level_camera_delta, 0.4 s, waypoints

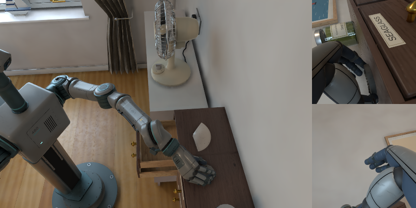R -462 500 295, 83 15 54, 49 -64 -59, 93, tips 15 -10 122, 21 103 119, 4 105 123, -13 105 119, -28 101 98. L 155 770 301, 86 50 8, -14 8 99, 47, tips 14 -15 122, 21 -81 123, 4 -74 123, -12 -73 119, -28 -74 108. Camera 2050, -1 79 61, 100 2 0

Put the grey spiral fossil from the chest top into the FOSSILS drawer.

R501500500 L497486503500500500499t501500500i500502500m501500500r500500500l500500500
